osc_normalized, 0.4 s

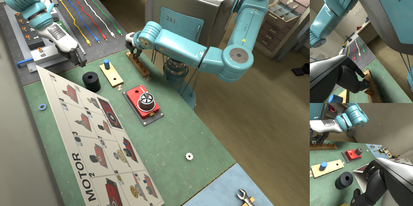R 558 -243 142, 0 0 -100, 17 99 0, 31, tips 16 15 108, 16 79 109, 6 43 74. L 326 -137 46, -6 -10 -99, 43 89 -12, 5, tips 15 -32 124, 15 -61 125, 7 -43 74. Base. Camera 879 171 621, -52 -17 -84, -42 91 8

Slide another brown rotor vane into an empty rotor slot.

[0.000, 0.000, 0.000, 0.000, 0.000, 0.000, 0.34, 0.000, 0.000, 0.000, 0.000, 0.000, 0.000, 0.000, 0.000, 0.000, 0.000, 0.000, 0.000, 0.000, 0.000, 0.000, 1.00, 0.000, -0.041, 0.000, 0.010, 0.042, 0.001, 0.000, 0.000, 0.000, 0.000, 0.000, 0.000]
